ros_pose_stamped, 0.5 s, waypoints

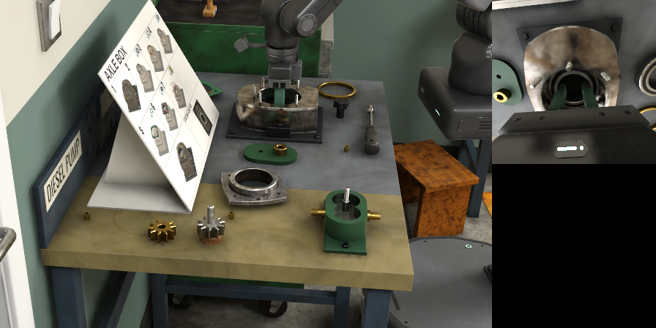R 566 146 886, 0 0 -100, -16 -99 0, 30. Base. Camera 775 1700 1608, -8 -87 -48, -100 8 2
pose: {position: {x: 0.5659, y: 0.1460, z: 0.8859}, orientation: {x: -0.997, y: 0.083, z: 0.002, w: 0.000}}
gripper: {position: 0.0297}
base: {forward: 0.0000, left: 0.0000, turn_left: 0.000}

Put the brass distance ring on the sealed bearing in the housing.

pose: {position: {x: 0.5638, y: 0.1435, z: 0.9426}, orientation: {x: -0.997, y: 0.083, z: 0.002, w: 0.000}}
base: {forward: -0.0001, left: 0.0001, turn_left: 0.000}
